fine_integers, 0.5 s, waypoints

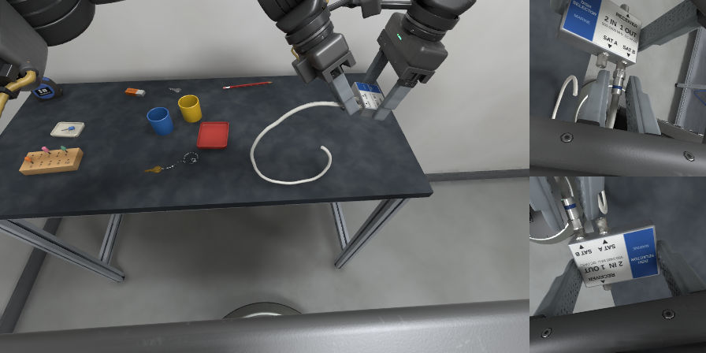R 490 -228 1044, 0 21 -98, 100 -1 0, 74. L 466 -170 1053, -29 -56 -78, -91 -8 40, 18. Camera 122 -4 1343, 57 -3 -82, -6 -100 0
49042,-22770,104420,-21134,-20995,-2266,7413,46596,-16995,105263,19166,-15571,1734,1843

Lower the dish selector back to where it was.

49041,-22762,104461,-21115,-20978,-2276,6457,46515,-17315,105053,16629,-5695,-7063,1843
